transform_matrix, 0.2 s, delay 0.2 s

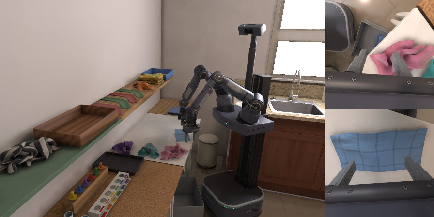R 421 -244 821, 0 0 -100, 31 95 0, 105. L 535 100 872, 0 0 -100, 100 0 0, 55. Base. Camera 1330 1485 1670, -36 -87 -33, -93 38 1
right matrix: -0.949 0.314 -0.002 0.421 0.314 0.949 -0.002 -0.244 0.002 -0.002 -1.000 0.821; gripper: 0.105
left matrix: -0.001 1.000 0.000 0.535 1.000 0.001 0.003 0.100 0.003 0.000 -1.000 0.872; gripper: 0.055
base: 0.000 0.000 0.000

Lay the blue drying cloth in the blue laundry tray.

right matrix: -0.942 0.337 -0.003 0.422 0.337 0.942 -0.001 -0.247 0.003 -0.002 -1.000 0.794
left matrix: -0.001 1.000 -0.001 0.535 1.000 0.001 0.003 0.099 0.003 -0.001 -1.000 0.872
